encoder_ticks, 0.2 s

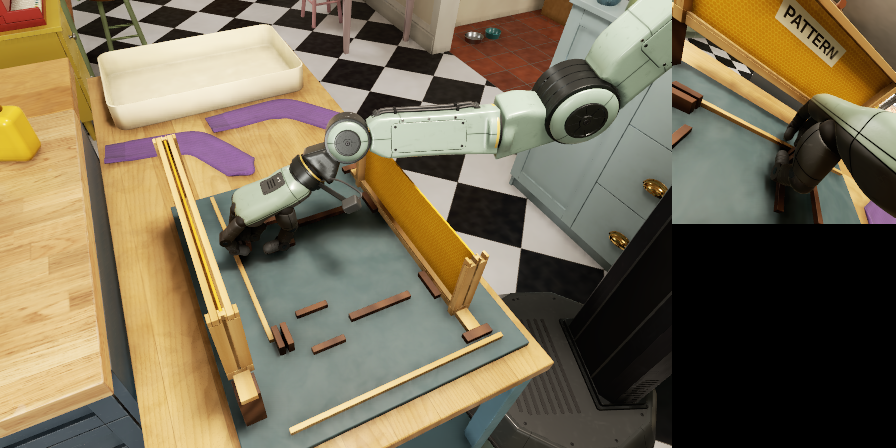R joints 1 26 60 23 -39 -28, 794 60 39, 23 9 -97, 93 26 24, 10, tips 22 36 129, 23 77 130, 8 53 90, -14 48 80. Torso joints 745. Base. Camera 675 577 658, -3 -68 -73, -100 4 1
2061,2348,2729,2307,1608,1730,10,22,36,129,23,77,130,8,53,90,-14,48,80,745,0,0,2048

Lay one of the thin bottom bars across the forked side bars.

2058,2368,2685,2315,1630,1720,8,23,38,128,24,75,130,8,53,89,-14,48,79,745,0,0,2048
